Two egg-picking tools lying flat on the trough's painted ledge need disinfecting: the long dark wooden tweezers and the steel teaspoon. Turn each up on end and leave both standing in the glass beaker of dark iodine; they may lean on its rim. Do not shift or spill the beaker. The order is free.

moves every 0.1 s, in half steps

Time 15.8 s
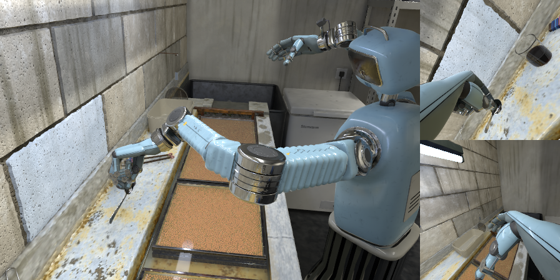C526 R565559547428567484474495596108t516523626i525655627m507655627r489656622l472656603e666562555 L442628430494594468598500483000t519423625i519410626m507434580r490435557l478438550e522582373

L498444546536498502500
L500446546536500504500t500486493i504517492
L500450548534500504500t499490496i502513495r500499498l500499499
L500456550534500504500t499494498i502508497
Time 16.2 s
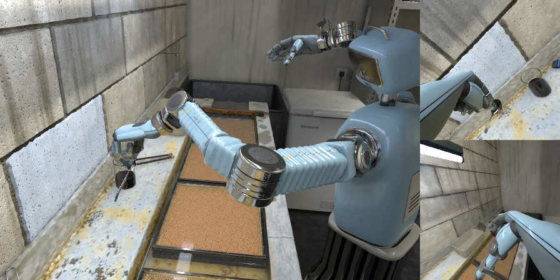C526 R565559547428567484474495596108t516523626i525655627m507655627r489656622l472656603e666562555 L442615444492600497599507485000t519423625i520410626m507434580r490435556l478437550e522583374

L499460552536500504500i501508497r500499499
L501464554536502504500t499491496i500511495r500500501l501500500e498492506
L499468558536502504500t499488495i501513494e498484508
L499474560536500504500t500486494i503515493l501501501e495484512
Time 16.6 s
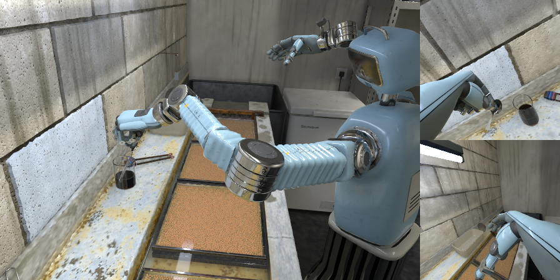C526 R565559547427567484474494596108t516523626i525655627m507655627r489656622l472656603e666562555 L441607458490596524598514487000t519423626i520410626m507434580r490435557l478437550e521581375

L499480564536500504500t500484493i504518492
L499484566534500504500t500483492i502520491
L499486568534500504500t500482491i503521490
L499488568536500504500t500481492
